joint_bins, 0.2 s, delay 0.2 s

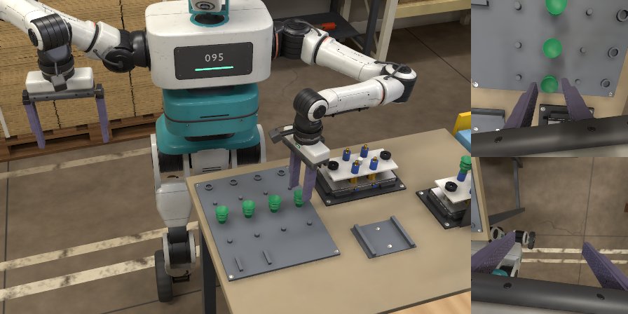R joints -12 126 31 105 -52 95 -150, 370 -348 256, 0 0 -100, 0 -100 0, 128. L joints 83 46 -77 115 -91 99 -2, 406 183 57, 0 0 -100, -94 -34 0, 46. Torso joints 338. Base. Camera 1365 -159 991, -76 14 -64, 17 99 1

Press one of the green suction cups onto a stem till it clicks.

128 128 128 128 128 128 128 255 124 128 126 128 123 125 127 91 128 128 128 128
